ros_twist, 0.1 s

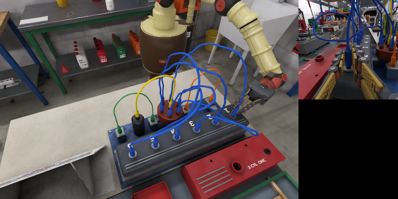R 793 276 162, 61 -79 0, -79 -61 -1, 14. Base. Camera 1178 -51 659, -65 -4 -76, -3 100 -2

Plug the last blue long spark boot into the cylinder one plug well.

twist: {linear: {x: -0.003, y: -0.001, z: -0.029}, angular: {x: 0.00, y: 0.00, z: 0.00}}
gripper: {position: 0.000}
cmd_vel: {linear: {x: 0.000, y: 0.000}, angular: {z: 0.00}}
